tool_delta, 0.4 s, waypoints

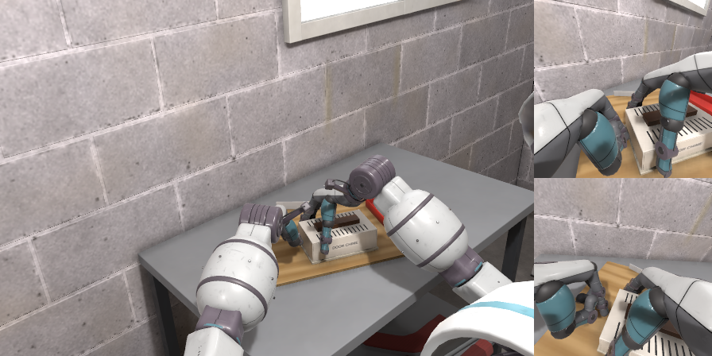R 77 734 1121, -36 93 -12, -28 1 96, 119, tips 22 -15 152, 30 130 154, 6 130 154. L 29 744 1103, 44 87 25, 30 12 -95, 0, tips 30 -55 100, 26 -59 153, 9 -55 93. Camera 1645, -3 45 89, 100 7 0

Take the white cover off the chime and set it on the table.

R500500501500500500498t500501500i500491501m500493500 L502501511t500500500i500501500m500500500
